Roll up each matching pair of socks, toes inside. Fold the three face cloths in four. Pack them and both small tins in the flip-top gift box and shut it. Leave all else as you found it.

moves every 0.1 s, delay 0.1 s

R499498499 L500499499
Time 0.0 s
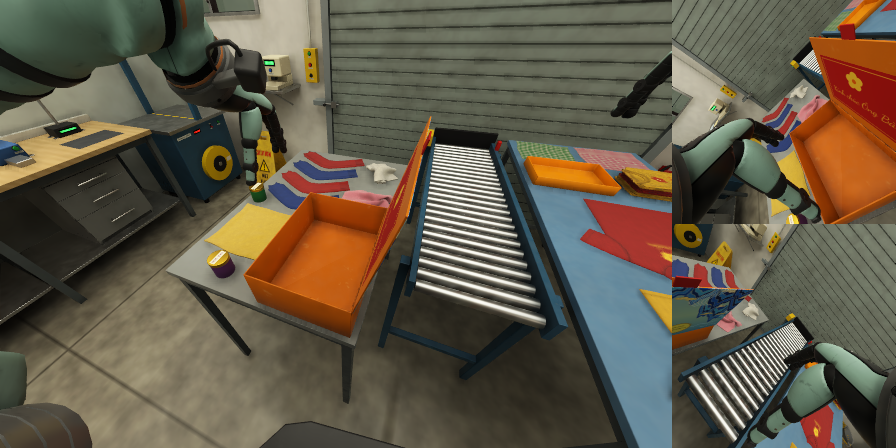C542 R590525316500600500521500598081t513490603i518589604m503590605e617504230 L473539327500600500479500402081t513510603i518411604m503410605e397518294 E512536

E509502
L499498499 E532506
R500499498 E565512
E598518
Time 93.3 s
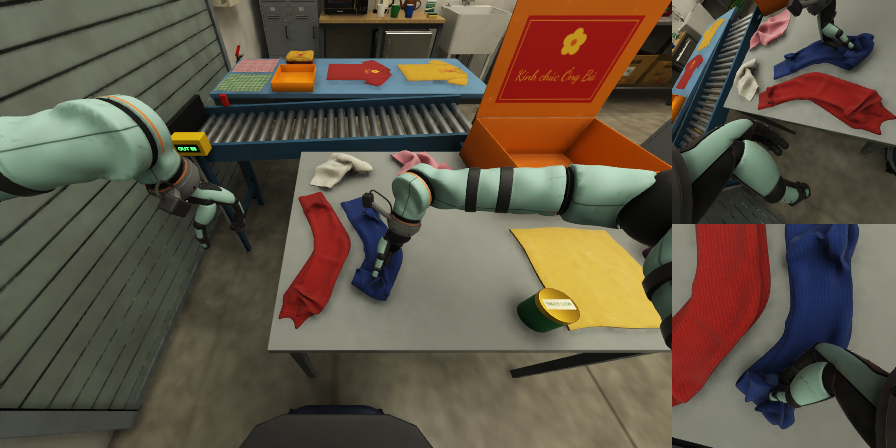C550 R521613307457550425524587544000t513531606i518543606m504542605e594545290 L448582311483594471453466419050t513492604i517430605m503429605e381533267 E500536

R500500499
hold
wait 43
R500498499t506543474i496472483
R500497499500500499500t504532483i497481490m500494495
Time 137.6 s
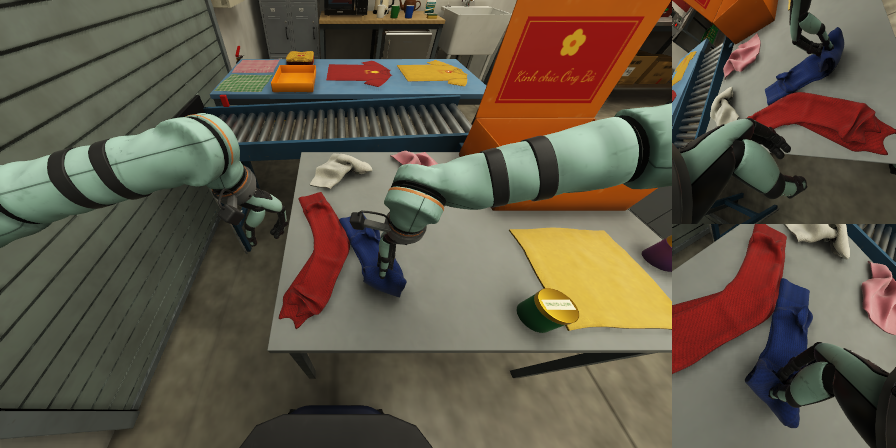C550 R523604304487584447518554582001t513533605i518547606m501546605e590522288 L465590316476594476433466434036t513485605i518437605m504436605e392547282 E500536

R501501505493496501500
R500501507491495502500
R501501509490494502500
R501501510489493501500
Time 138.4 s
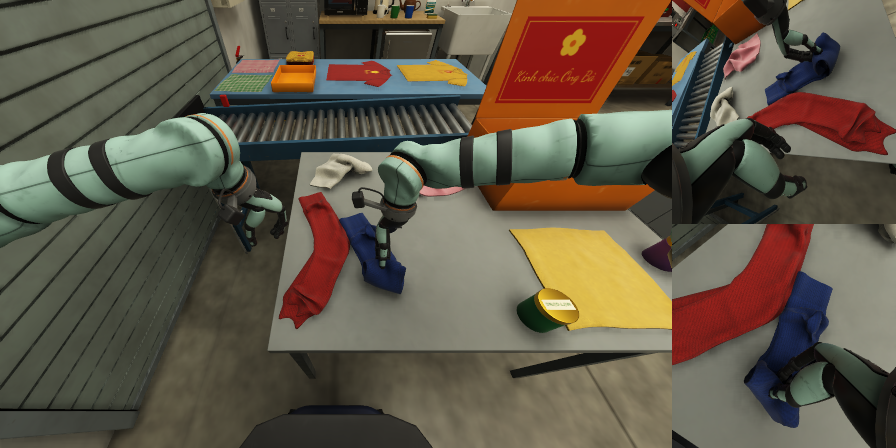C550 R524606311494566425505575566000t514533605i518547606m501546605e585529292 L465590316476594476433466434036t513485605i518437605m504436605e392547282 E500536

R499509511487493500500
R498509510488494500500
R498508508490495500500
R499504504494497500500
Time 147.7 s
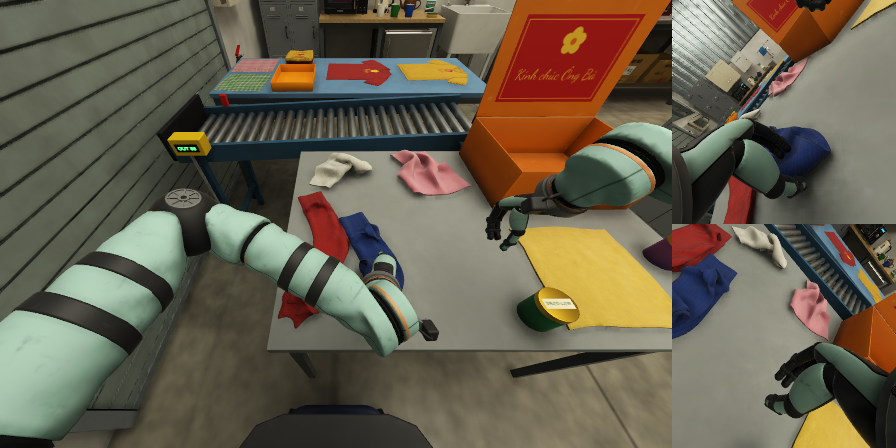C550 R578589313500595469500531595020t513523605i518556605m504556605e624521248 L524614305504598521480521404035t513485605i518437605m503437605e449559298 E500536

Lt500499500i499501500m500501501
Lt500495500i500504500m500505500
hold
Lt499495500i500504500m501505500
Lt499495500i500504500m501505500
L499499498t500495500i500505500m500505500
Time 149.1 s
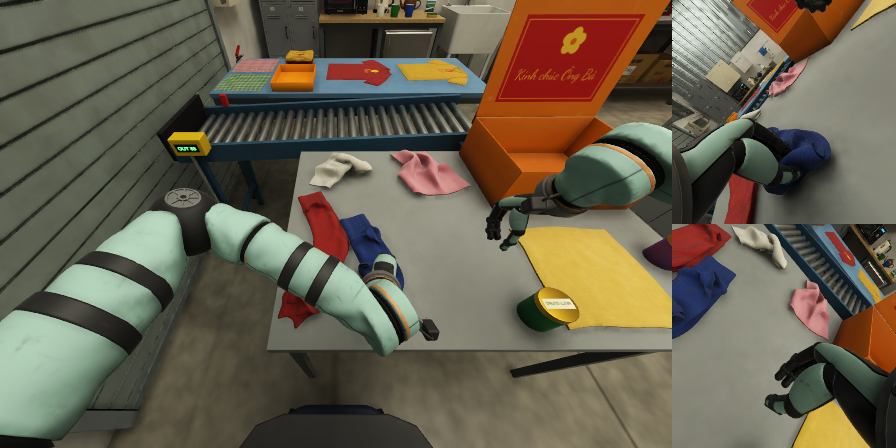C550 R578589313500595469500531595020t513523605i518556605m504556605e624521248 L524613305504598521480521404012t513471605i518448606m503446606e449559298 E500536

Li500503499
Lt500494498i499507498
L499499499t502479491i499518493m500507498
Lt504466481i498527487m501512495
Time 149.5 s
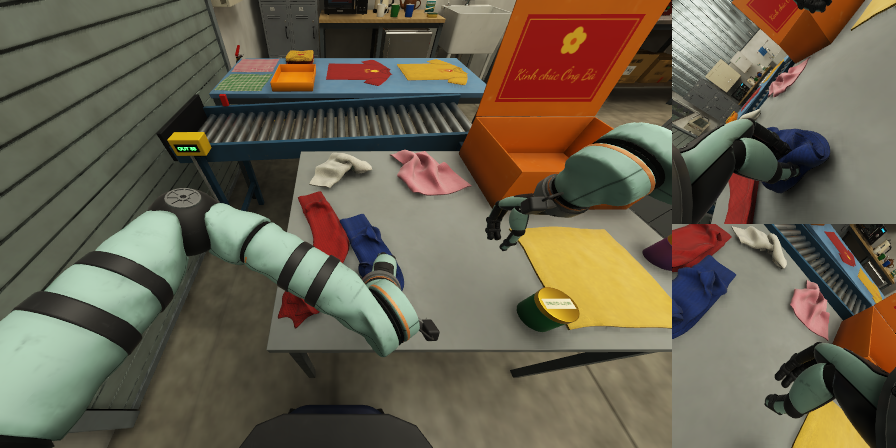C550 R578589313500595469500531595020t513523605i518556605m504556605e624521248 L524613305504598521480521404008t513468605i518449606m503445605e449559298 E500536

Lt506462475i497530484m501514494
hold
hold
hold
Lt506462475
Lm500511495
Li497530483
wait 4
L499499498
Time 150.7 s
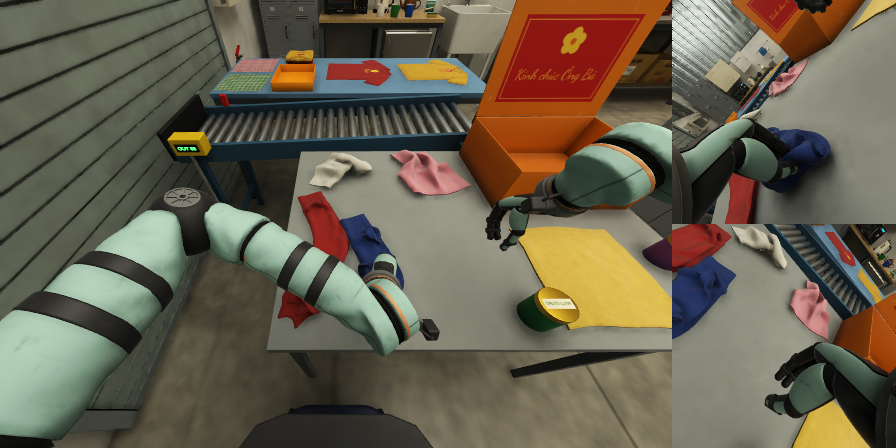C550 R578589313500595469500531595020t513523605i518556605m504556605e624521248 L524613305504598521480521404003t513466604i519452606m504449604e449559298 E500536

hold
L499500499
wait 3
L502499493498500500500
L504498487497500500500
L506498483496500501500
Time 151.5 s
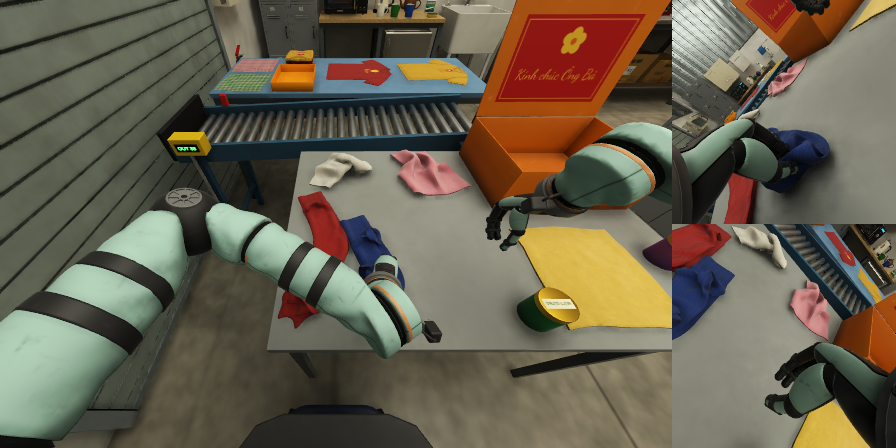C550 R578589313500595469500531595020t513523605i518556605m504556605e624521248 L525613303504598519480520404003t513466604i519452606m504449604e449559298 E500536

L507497482495501501500
L506496485494500501500
L505496489494500501500
L504494495493499501500
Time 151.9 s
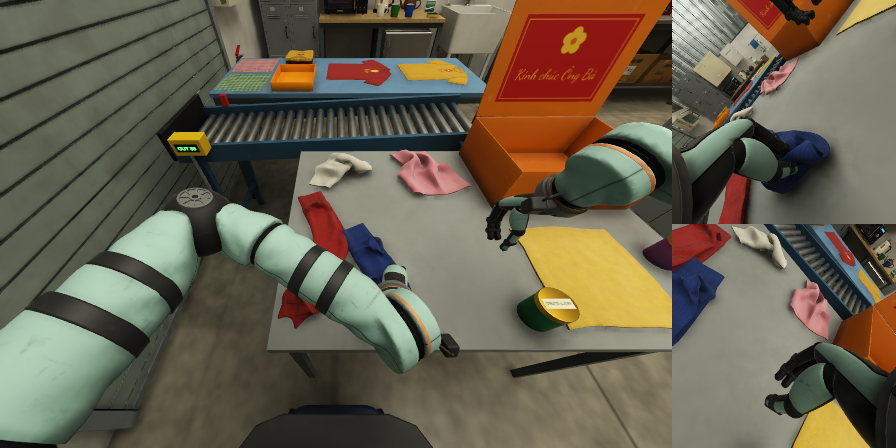C550 R578589313500595469500531595020t513523605i518556605m504556605e624521248 L527612297503599512479512403003t513466605i519452606m504450604e453558298 E500536

L503492500491498502500
L503490503489497502500
L502488503487496502500
L502488504487496502500
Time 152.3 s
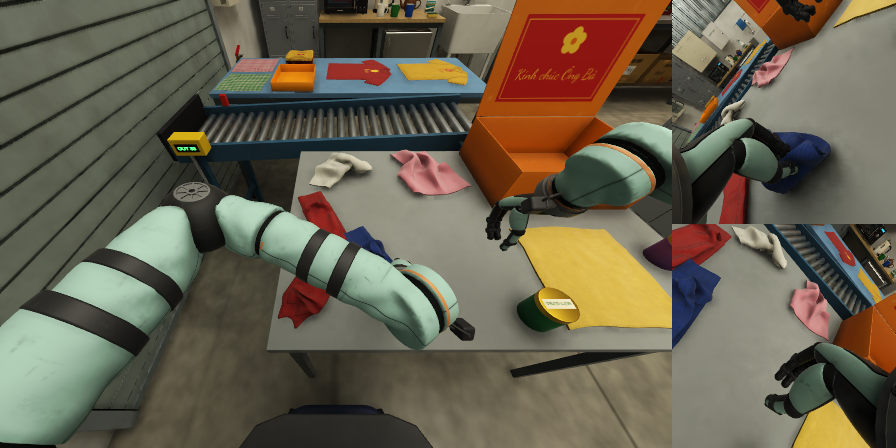C550 R578589313500595469500531595020t513523605i518556605m504556605e624521248 L529609296500600497483497402003t513467605i519452606m504450603e455556298 E500536

L502489505487495502500
L501490507487494501500m500511496
L501492509487494500500
L501493511486493500500
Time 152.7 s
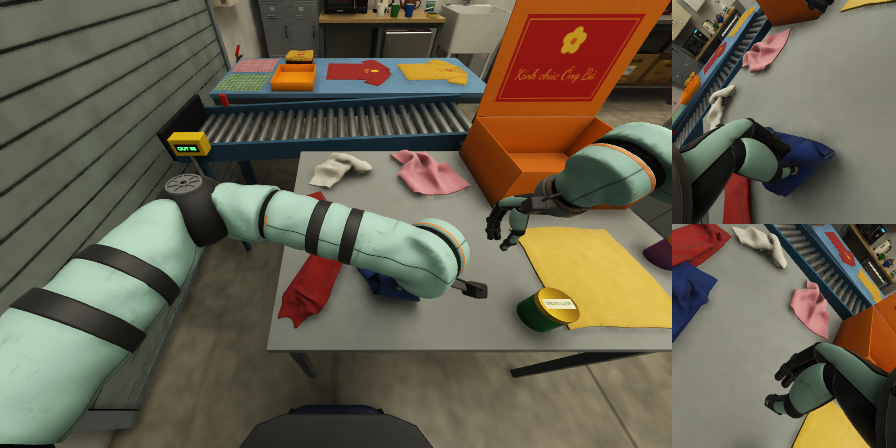C550 R578589313500595469500531595020t513523605i518556605m504556605e624521248 L530605298498598480490479403003t513467605i519452606m504450604e455553298 E500536

L501494513485492500500t506460474
L501494514486492500500m501510495
L501494513488493500500
L501495510490494500500
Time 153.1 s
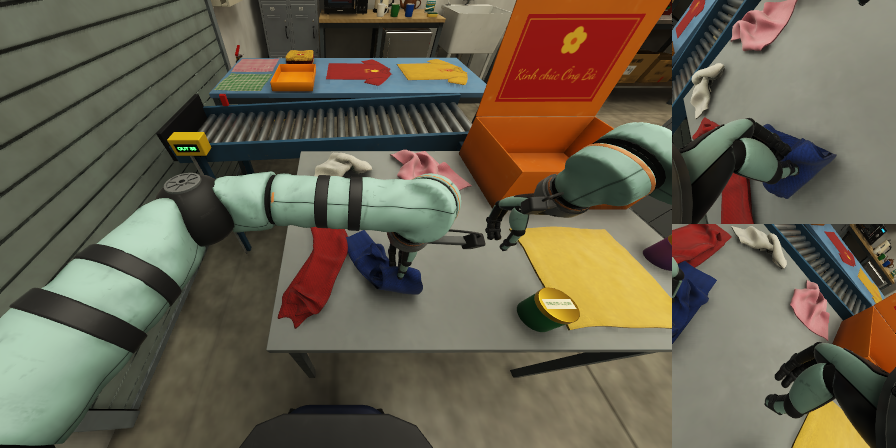C550 R578589313500595469500531595020t513523605i518556605m504556605e624521248 L531602304502590456502456410003t513467605i518453606m504451604e455553298 E500536

L500496507492495500500
L499497504
hold
L499499499500500500500
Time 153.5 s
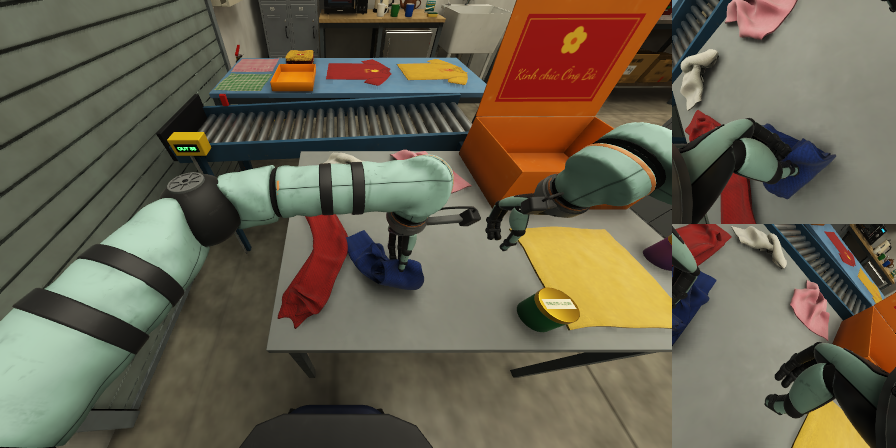C550 R578589313500595469500531595020t513523605i518556605m504556605e624521248 L532601307504585448507448415003t513468605i519453606m504451604e457552297 E500536

hold
L499499499499499500500
L497499502497497499500
L494500506494495499500
L492501508491493498500
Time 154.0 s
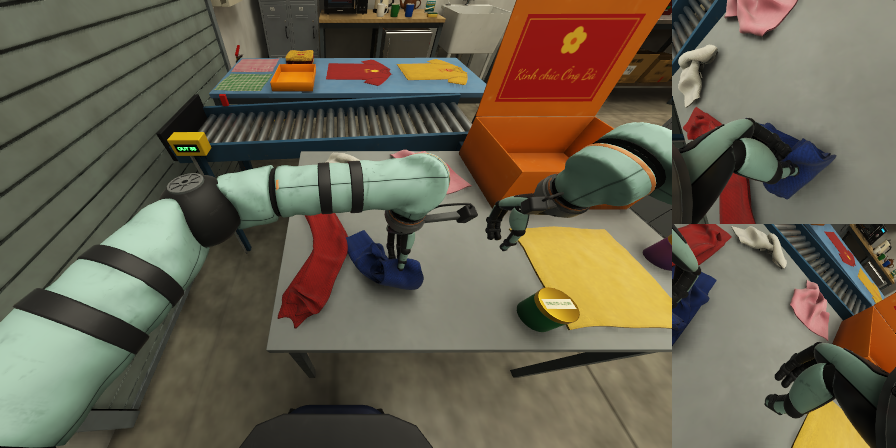C550 R578589313500595469500531595020t513523605i518556605m504556605e624521248 L531602308507584445509445417003t513468605i519453606m504451604e456553298 E500536

L491501509489492498500
L490501510488491498500
L490502510488491497500
L490502510489492497500
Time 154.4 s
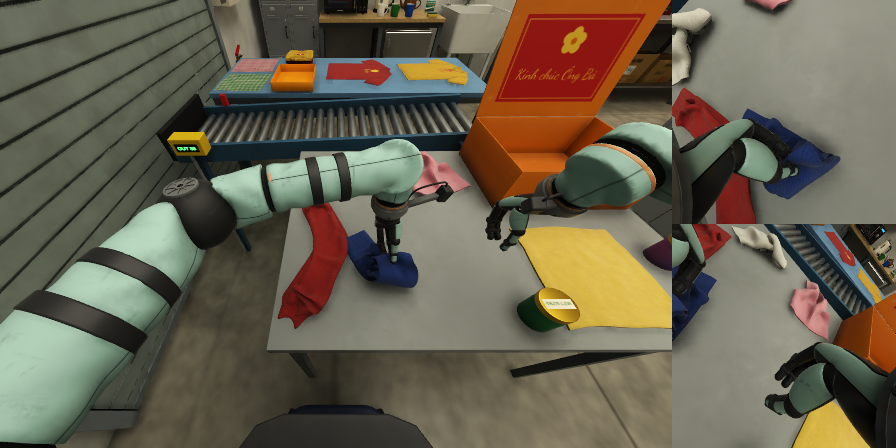C550 R578589313500595469500531595020t513523605i518556605m504556605e624521248 L528603312517573433517431429003t512468605i518454606m504451604e454555298 E500536

L490502509490492497500
L490503508490493497500
L491505507491493497500
L491506507491494496500
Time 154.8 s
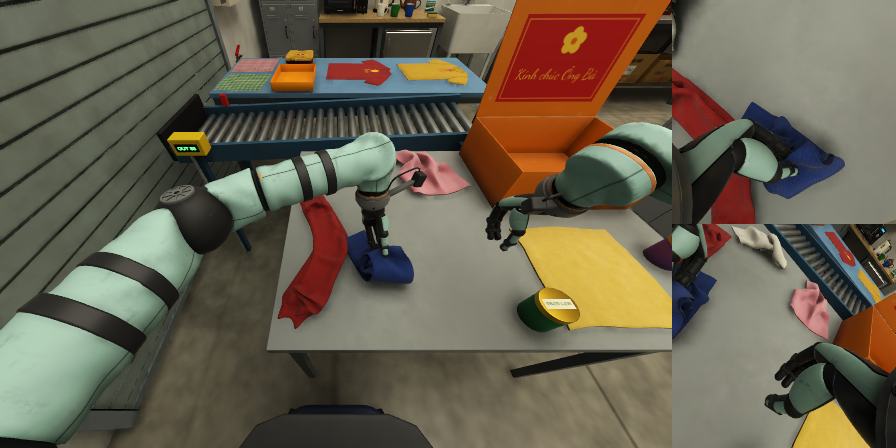C550 R578589313500595469500531595020t513523605i518556605m504556605e624521248 L524604316528560425521420443003t512468605i518454606m505451603e452558298 E500536

L491506507491494496500
L493505505493495497500
L495504503495497498500
L496501501497498499500
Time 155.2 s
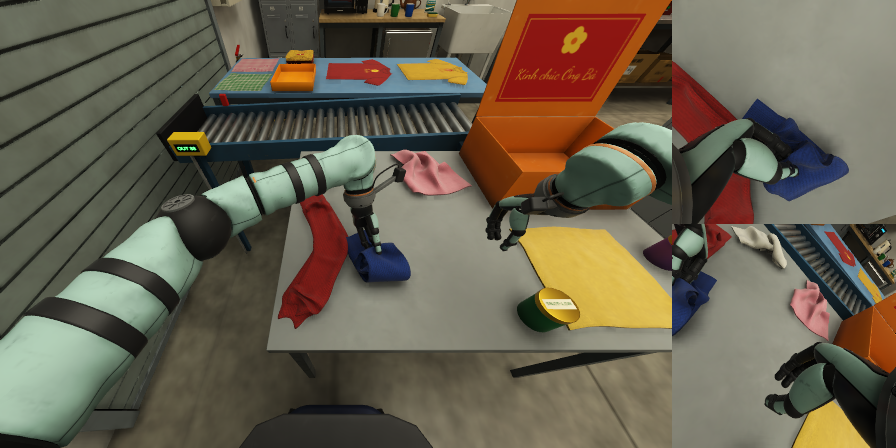C550 R578589313500595469500531595020t513523605i518556605m504556605e624521248 L522607319537550421521413455003t512468605i518454606m505451603e450561297 E500536

hold
L499498499
hold
hold
L499498498501500500500i497527485
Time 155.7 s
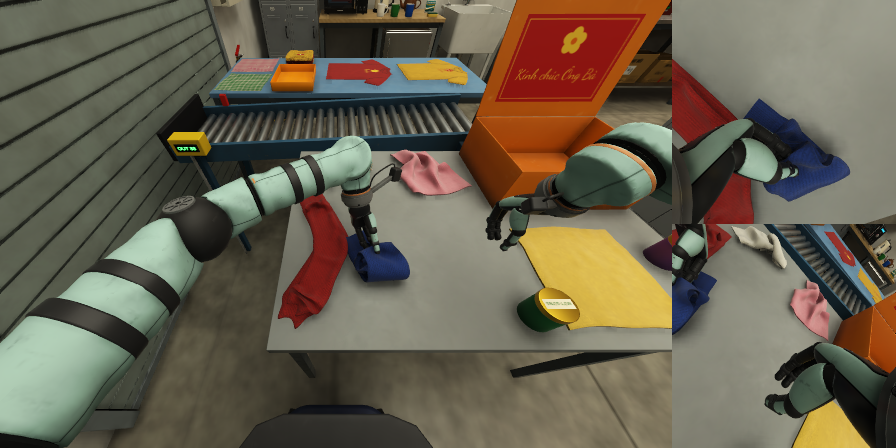C550 R578589313500595469500531595020t513523605i518556605m504556605e624521248 L521607320538548421521412457003t512468605i518454606m505451603e450562297 E500536

Lt505469483i498519490m499506497
L499497498502500501500t502490495i499503497m499499500
Lt501507499i500492499m499494502
L499496498502500501500t502509500i500490500m500493502
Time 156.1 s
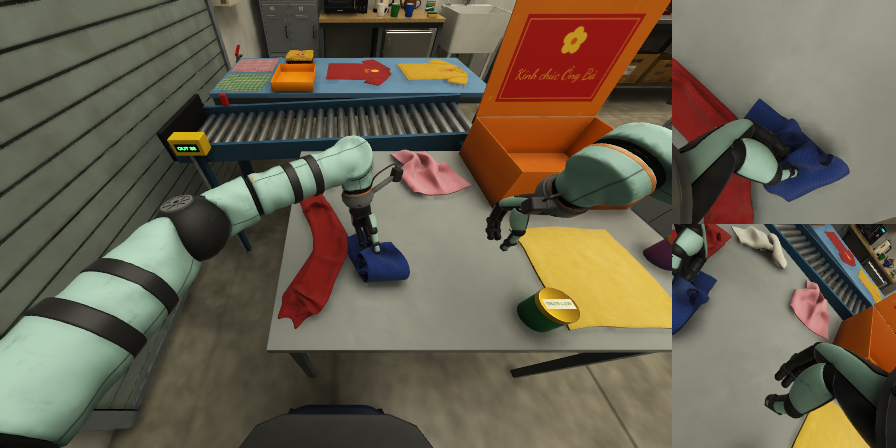C550 R578589313500595469500531595020t513523605i518556605m504556605e624521248 L522607319537550422522413455005t511469605i518453605m503450604e449562297 E500536

Lt502510500i500490500m500494501
L499497499502500500500t501506500i500495500
Lt500501500i500499500m500499500
L500498498m500501500
